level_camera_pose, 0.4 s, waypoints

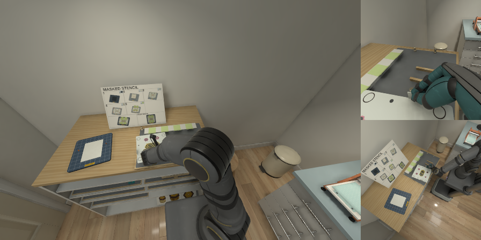R -64 580 415, -23 68 69, 97 18 15, 0, tips 12 34 104, 18 41 105, 5 43 105. Base. Camera 660, 0 68 74, 100 0 0
R484645354477568569597518515000t500500500i500500500m500500500 B500500500

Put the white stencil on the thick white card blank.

R485645354477568569597518515000t505526486i497482491m499489493 B503506500
